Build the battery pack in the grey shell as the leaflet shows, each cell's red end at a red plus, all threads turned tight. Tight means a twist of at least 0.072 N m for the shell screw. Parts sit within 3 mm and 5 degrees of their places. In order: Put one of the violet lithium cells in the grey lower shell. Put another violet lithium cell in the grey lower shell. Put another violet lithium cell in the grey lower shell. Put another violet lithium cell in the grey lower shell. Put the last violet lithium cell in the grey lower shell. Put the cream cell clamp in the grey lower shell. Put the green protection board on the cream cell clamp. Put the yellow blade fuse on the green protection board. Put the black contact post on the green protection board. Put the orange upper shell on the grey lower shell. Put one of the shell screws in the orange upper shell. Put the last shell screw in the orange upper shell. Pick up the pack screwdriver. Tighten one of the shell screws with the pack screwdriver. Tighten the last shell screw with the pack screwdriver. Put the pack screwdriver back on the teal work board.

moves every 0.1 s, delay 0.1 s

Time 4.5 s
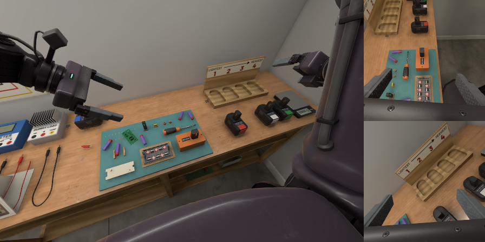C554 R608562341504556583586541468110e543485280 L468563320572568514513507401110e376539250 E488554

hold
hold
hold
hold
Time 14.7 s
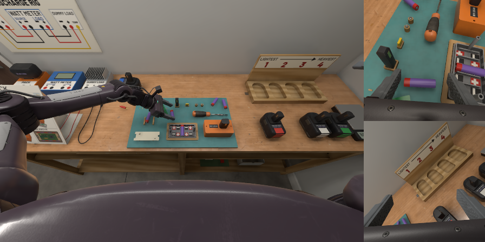C559 R629561317521556580577541451110e554483271 L487647352571570513518500402079e396564287 E500558

hold
hold
hold
L502505500
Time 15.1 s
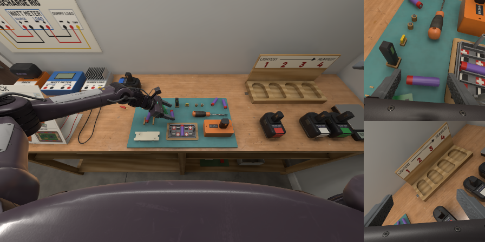C559 R629561317521556580577541451110e553483271 L487648352571569514520500402079e396565288 E500558

L504509501500499501500
L504511500
L502509499
hold
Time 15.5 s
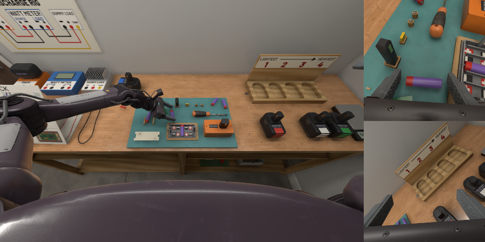C559 R629561317521556580577541451110e553483271 L488652353570570514520500402079e398567289 E500558

hold
L500499499500500500481
hold
hold
hold
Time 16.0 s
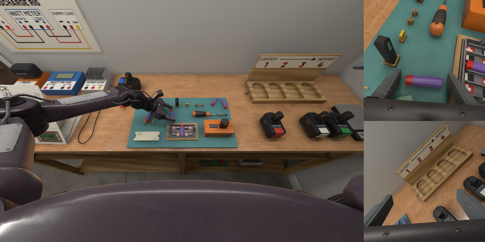C559 R629561317521556580577541451110e553483271 L488653353570570514520500402076e399567289 E500558

hold
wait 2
L499499499501500500494
hold
L500500498
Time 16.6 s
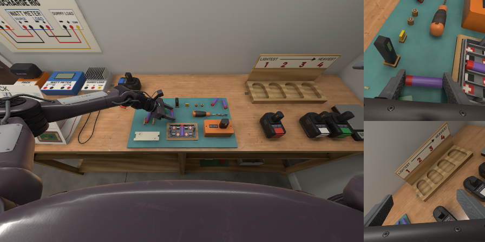C559 R629561317521556580577541451110e553483271 L488653353570570515520500402064e398567289 E500558

hold
L500499498
L500493499
L501485498500501500500
L508480491500502500500
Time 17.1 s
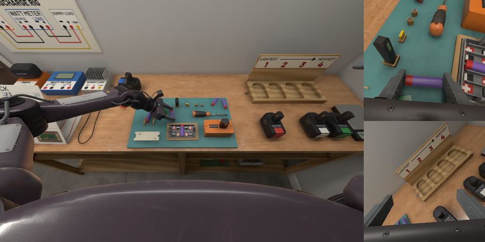C559 R629561317521556580577541451110e553483271 L488651353570570515520500402064e397566288 E500558

L517481481500504500500
L525485473500506500500
L531490468500508500500
L534494466500508499500
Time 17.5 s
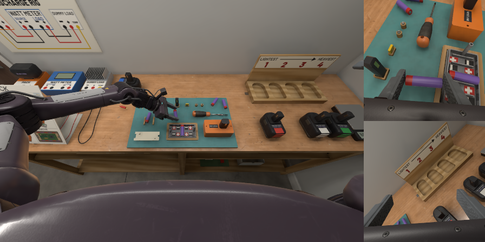C559 R629560317521556580577541451110e554483271 L497644344571570510513500401064e398564289 E500558

L534496466500508499500
L530499468500507500500
L525502472500506500500
L514507483
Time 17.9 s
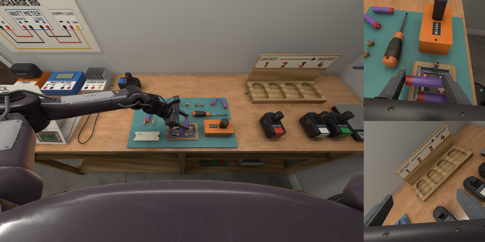C559 R629561317521556580577541451110e553483271 L511643330572570501502500400064e402566292 E500558

L504510493
L500507498
hold
hold
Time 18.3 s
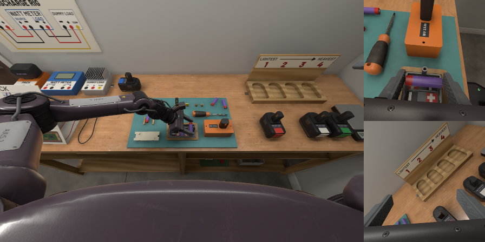C559 R629561317521556580577541451110e553483271 L513646327572569500500500400064e403568292 E500558

hold
L499499499
hold
L498499500
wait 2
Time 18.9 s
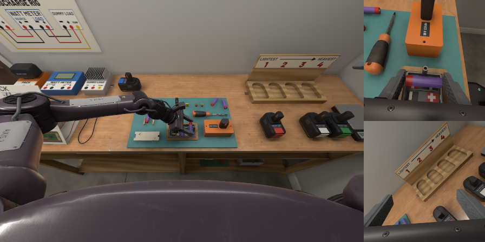C559 R629561317521556580577541451110e553483271 L513646328572569500500500400064e403567292 E500558

hold
L499503498
L499507498500501500500
L500508498
L500506499
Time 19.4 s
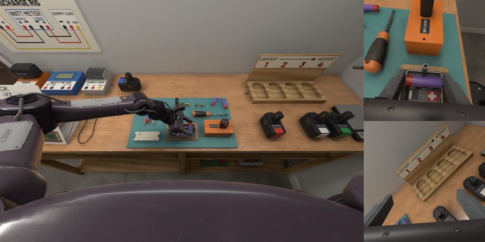C559 R629561317521556580577541451110e553483271 L513649327572569499499500400064e404569292 E500558

L499506499
L499505499500500500510
L499502499500500500509
hold
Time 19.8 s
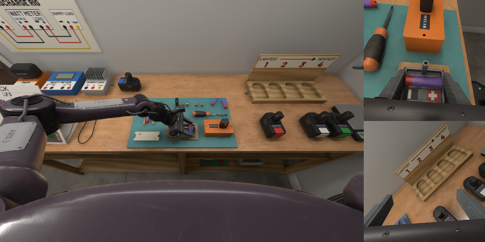C559 R629561317521556580577541451110e553483271 L513651327572570499499500400064e404570292 E500558

hold
hold
hold
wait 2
L500492499
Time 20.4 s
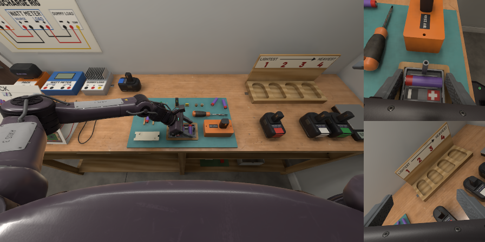C559 R629561317521556580577541451110e553483271 L513651327572570499499500400073e404570292 E500558

L499482499
L494473501500501499500
L487469503500502499506
L473475508500503498500
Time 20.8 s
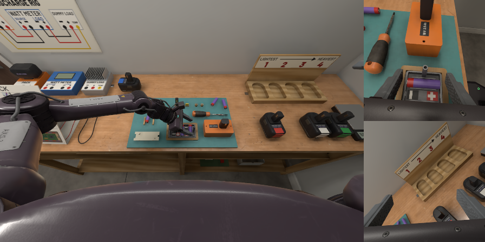C559 R629561317521556580577541451110e553483271 L511643328572569499498500400073e400564291 E500558

L460485513500504498500
L452493516499503498500
L451496516499503498500
L451498516500503498500
